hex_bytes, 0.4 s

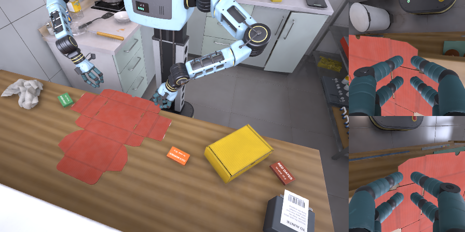R -399 668 741, 39 91 -16, 85 -42 -33, 10, tips 19 -13 131, 19 13 131, -19 13 131, -19 -13 131. L -59 666 605, -39 91 16, 84 42 -34, 10, tips 19 13 131, 19 -13 131, -19 -13 131, -19 13 131. Base. Camera 730, 1 79 62, 100 -1 0

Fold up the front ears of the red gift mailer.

7FA7509B0800800800E808008008008008008008008008008008008007FB8AB9B1800800800E88800800800800800800800800800800800800800800800
